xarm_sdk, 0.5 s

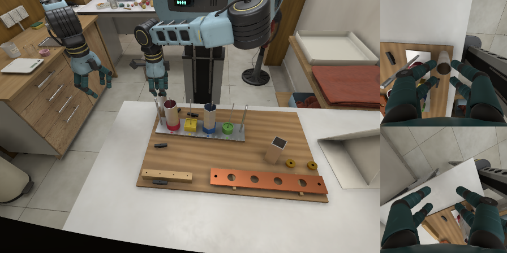R 336 -329 194, -1 0 -100, -91 41 1, 45, tips 19 -31 131, 19 31 131, -19 30 131, -19 -30 131. L 247 -134 132, 0 1 -100, -99 -10 0, 25, tips 19 20 131, 19 -21 131, -19 -21 131, -19 20 131. Base. Camera 816 97 608, -63 -14 -76, -16 99 -4
right.set_servo_cartesian([336.0, -329.1, 193.9, 179.6, -0.4, -113.9])
right.set_gripper_position(345)
right.move_thumb(18.9, -30.8, 130.9)
right.move_index(18.6, 30.7, 130.8)
right.move_middle(-18.6, 30.4, 130.8)
right.move_ring(-18.6, -30.4, 130.9)
left.set_servo_cartesian([246.9, -133.7, 131.8, -179.9, 0.3, -84.2])
left.set_gripper_position(190)
left.move_thumb(18.9, 20.4, 131.3)
left.move_index(18.6, -20.7, 130.8)
left.move_middle(-18.6, -20.7, 130.9)
left.move_ring(-18.6, 20.2, 130.7)
base.move(0.0, 0.0, 0.0)

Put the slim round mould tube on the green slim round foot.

right.set_servo_cartesian([336.2, -328.7, 194.0, 179.6, -0.4, -113.9])
right.set_gripper_position(343)
right.move_thumb(18.9, -31.4, 130.9)
right.move_index(18.6, 30.4, 130.8)
right.move_middle(-18.6, 31.4, 130.9)
right.move_ring(-18.6, -30.8, 131.0)
left.set_servo_cartesian([246.8, -132.9, 96.3, -180.0, -0.1, -84.2])
left.set_gripper_position(129)
left.move_thumb(18.9, 17.9, 130.8)
left.move_index(18.6, -16.7, 130.3)
left.move_middle(-18.6, -16.7, 130.4)
left.move_ring(-18.6, 16.7, 130.2)
base.move(-0.1, 0.1, 0.0)
